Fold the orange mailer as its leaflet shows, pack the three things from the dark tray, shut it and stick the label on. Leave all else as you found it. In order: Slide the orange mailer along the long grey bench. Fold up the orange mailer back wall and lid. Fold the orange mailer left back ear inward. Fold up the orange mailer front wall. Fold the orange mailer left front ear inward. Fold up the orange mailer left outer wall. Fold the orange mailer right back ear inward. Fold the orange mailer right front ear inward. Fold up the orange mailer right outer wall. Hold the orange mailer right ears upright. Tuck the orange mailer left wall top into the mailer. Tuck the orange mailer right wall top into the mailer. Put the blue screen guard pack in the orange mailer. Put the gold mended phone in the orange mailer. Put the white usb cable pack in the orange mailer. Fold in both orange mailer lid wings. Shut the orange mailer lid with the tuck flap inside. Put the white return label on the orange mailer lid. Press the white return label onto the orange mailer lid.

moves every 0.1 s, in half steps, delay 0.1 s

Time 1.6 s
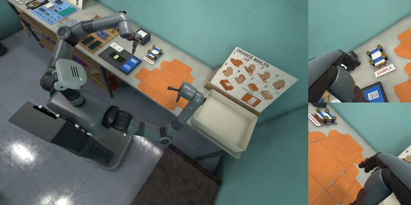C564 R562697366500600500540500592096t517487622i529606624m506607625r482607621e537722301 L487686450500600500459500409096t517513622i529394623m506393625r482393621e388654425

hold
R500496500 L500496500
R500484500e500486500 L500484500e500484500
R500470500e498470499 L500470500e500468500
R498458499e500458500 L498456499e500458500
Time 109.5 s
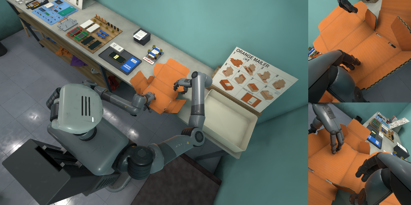C564 R565716381496600494418500557040t517519624i526576625m506576625r485576621e565670289 L513738364500600500444500417096t517513622i529394623m506393624r482393621e414705370

Lm500499502
hold
hold
hold
hold
Lm500498500
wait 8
R502520501
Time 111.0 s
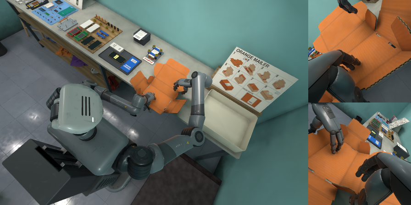C564 R565717382496600494418500557041t516518624i526576625m506576625r485576621e565670289 L513738364500600501444500417096t517513622i529394623m506393625r482393621e414705370

R503540499 Lm500498501
R501554498e496514498
R500556500
R500554500
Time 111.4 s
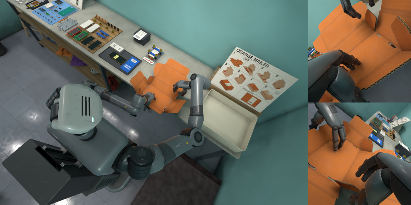C564 R565723381496600494418500557041t516518624i526576625m506576625r485576621e565672288 L513738364500600501444500417096t517513622i529394623m506393625r482393621e414705370

R502546501t500502500i500497500m500497500r500497500
R502528501t501506499m500498499
R501512503t500502500m500498500
hold
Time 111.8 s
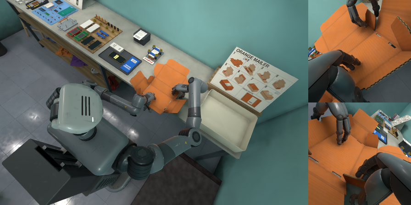C564 R564732380496600494418500557036t517521623i526574625m506574624r485574621e563676289 L513738364500600501444500417096t517513622i529394623m506393625r482393621e414705370

Rt500501500i500497500m500497500r500497500
Rt500503500m500499500
Rt501510498i500494499m500497499 Lm500497500
Rt500501500i500498500m500499500
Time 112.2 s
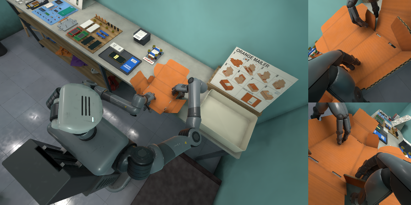C564 R564732381496600494418500557033t517522623i526571625m506572625r485572621e563675289 L513738364500600501444500417096t517513622i529394623m506393625r482393621e414705370

R501504503t500506499i500495499m500497499r500497500
R500504504t499498501i500500501m500498500
Rt500502500i500498500m500499500
Rt501509498i500494499m500497500
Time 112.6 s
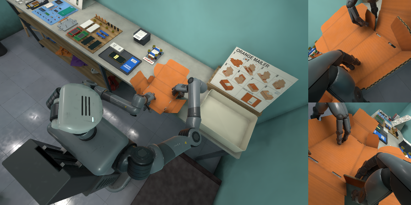C564 R564732381496600494418500557024t517527623i525567624m506569624r485569621e563676289 L513738364500600500444500417096t517513622i529394623m506393624r482393621e414705370

Rt500501501i500498500m500496501r500497500
R501502503t500501500i500498500m500499500
Rt499497501m500499500 Lm500498501
Rt500499500m500499500r500497500
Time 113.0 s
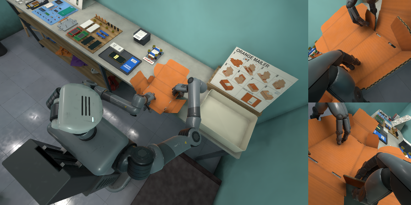C564 R564732381496600494418500557019t517530623i525564624m506567625r486566621e563676289 L513738364500600500444500417096t517513622i529394623m506393624r482393621e414705370

R503502504t500506499i500497499m500497499
Rt500501500i500499500m500498500
Rt500502500i500499500
R501504503t501508498i500495499m500497500
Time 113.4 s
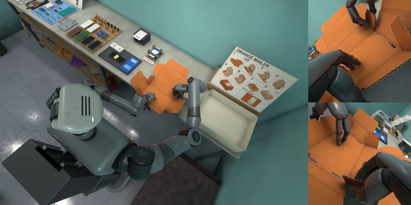C564 R564732381496600494418500557014t517532623i525562624m506565624r486563621e563675289 L513738364500600500444500417096t517513622i529394623m506393624r482393621e414705370

Rt500501500i500498500m500496500r500497500
R501504503t500501500m500499500
Rt499496501m500499500
Rt500502500i500499500m500499500
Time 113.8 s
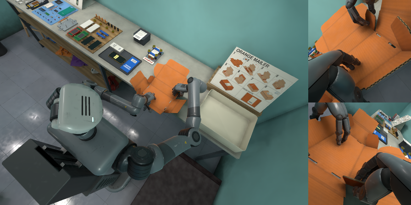C564 R564732381496600494418500557009t517535622i525560624m506562624r486561621e563676289 L513738364500600500444500417096t517513622i529394623m506393624r482393621e414705370

Rt501510497i500495498m500496499
Rt500499500i500501500m500499500
Rt500505499i500497500m500498500r500495500
R501502503t501510497i500494499m500497499r500497499
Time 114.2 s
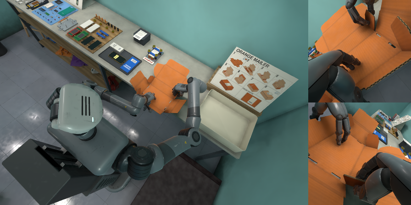C564 R563732381496600494418500557003t517539622i524557623m506560624r486561621e563676289 L513738364500600500444500417096t517513622i529394623m506393624r482393621e414705370

R500502504t502516494i499491497m500496498r500496499
Rt502513495m500496498r500495498
Rt501513495i499492497m500495498r500496498
Rt501512496 Lm500498502
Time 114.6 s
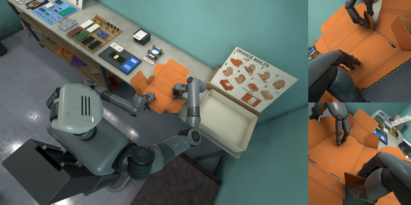C564 R563732381496600494418500557000t517541621i524556623m506558623r486559621e563676289 L513738364500600500444500417096t517513622i529394623m506393624r482393621e414705370

Ri499491497r500497499
hold
R503504504t502513495m500495499
Lm500498500
hold
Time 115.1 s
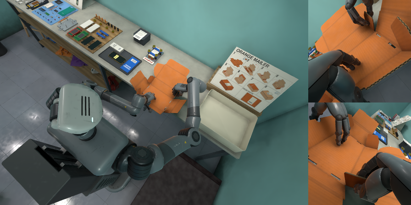C564 R563732381496600494418500557000t517541622i524556624m506558624r486559621e563676289 L513738364500600501444501417096t517513622i529394623m506393625r482393621e414705370

Ri499490496m500494497
hold
hold
hold
hold
Lm500498500
hold
hold
hold
hold
hold
Lm500499501
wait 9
L503516504t499497501i500503501m500503502r500503500
L503512506t499495502i500505502m500505502r500505500
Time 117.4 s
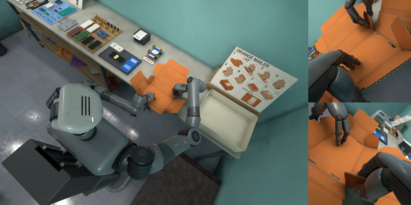C564 R563732382496600494418500557000t517541622i524555624m506557624r486558621e563676289 L513738364500600500443500418096t517513622i529394623m506393624r482393621e414705370

L505510507m500506501
L506508506490500506500t500501500i500505501m500503501
L506506506486500508500m500504500r500503500
L505506507486502508500t500492502i500502501m500501500r500505500
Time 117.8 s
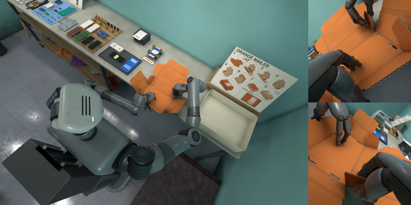C564 R563732382496600494418500557000t517541622i524555624m506557624r486558621e563676289 L514737365499600498444497417096t517511622i528400625m506397625r482398621e416705370

L505506507488502509500t500474505i499509503m500506501
L503506506489502508500t501459503i499518503m500509501
L505506507489502508500t501461500i499520502m500511501
L503508506489500508500t500471497i499515501m500511501r500501500
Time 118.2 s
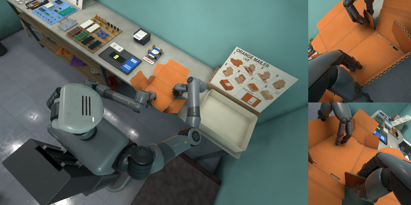C564 R563732382496600494418500557000t517541622i524555624m506557624r486558621e563676289 L515737366494600492444490418060t518483627i527410628m506402625r483402621e418704371

L502508505490500506500t501476492i498527495m500521498r500505500
L502510505492502507500t501479489i498529494m500523497r501508500
L501510507t501493494i499516496m500513498
Rt501514494i499489496 L505504507496500503500t500507500i500500499m500507500r501511500
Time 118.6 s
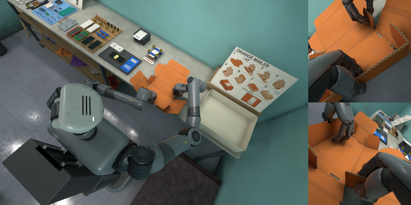C564 R563732382496600494418500557000t517541622i524556624m506556624r487557620e563676289 L515737367491599487444484419010t518459620i525438623m506427623r483407621e419704371

L505504507t499522504i501486502m500496502r501512500
L503502506t499518503i501491501m500499501r502519500
L503502506497500501500t499521501i501486501m500492501r501508500
L503504506t500510500i501492501m500497501r501506500
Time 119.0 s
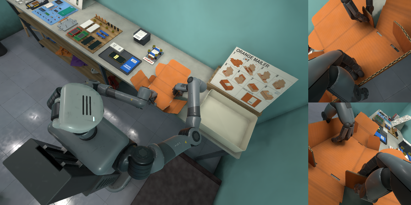C564 R563732382496600494418500557000t517541621i524556624m506556624r487556620e563675289 L516737368491599487444484419031t517477624i526431624m506428624r484421621e419704371

L503504506t500511500i501486501m500491501r500496500
L502506508496500503500t500510500i502484501m500488501r499493500
Li502482500m500487500
L502508505499500502500i501484499m500490500
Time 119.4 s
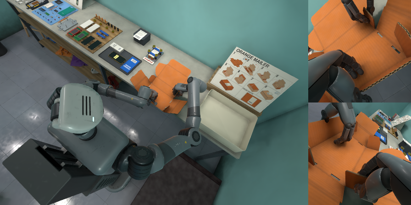C564 R563732382496600494418500557000t517541621i524556624m506556624r487556620e563675289 L517737369490598485444482419057t517494624i526422625m506420624r484420621e420703372

Lt499501499m500493500
Lt500491500i500504500m500501500r500504500
Lt501475499i499515500m500507500r501506500
Lt502463494i498522498m500512499r500499500
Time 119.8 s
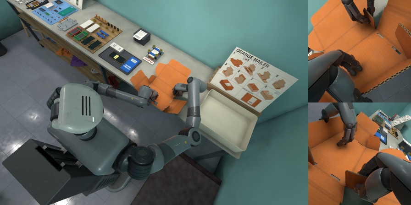C564 R563732382496600494418500557000t517541621i524556624m506556624r487556620e563676289 L517737369491599486444483419060t517492623i527416624m506416624r484420621e420703372

Lt502466493i498522497m500511499r500503500
Lt501480494i499515497m500511499r500503500
Rm500497499r500499500 Lt501491498i499507499m500509500r501510500
Lt501499501i500502501r501513500
